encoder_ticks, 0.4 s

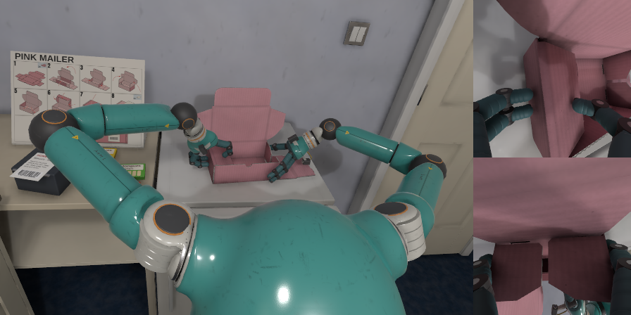R joints 95 76 -58 101 -51 53 37, 541 -86 24, 3 80 -60, -100 3 0, 126, tips 0 -86 140, 12 76 146, -12 81 142. L joints 129 80 -87 121 -86 50 -18, 528 91 48, 34 -46 -82, -9 -89 46, 47, tips 0 33 131, 12 -31 130, -12 -31 131. Torso joints 321. Base. Camera -311 214 627, 81 -18 -55, -15 -98 11
3134,2907,1384,3201,1467,2652,2467,126,0,-86,140,12,76,146,-12,81,142,3519,2960,1062,3426,1074,2622,1840,47,0,33,131,12,-31,130,-12,-31,131,321,0,0,2048

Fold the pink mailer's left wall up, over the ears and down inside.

3137,2908,1385,3201,1467,2655,2468,126,0,-84,141,12,76,146,-12,81,143,3612,2837,996,3390,1018,2796,1972,45,0,32,131,12,-31,130,-12,-32,130,320,0,0,2048
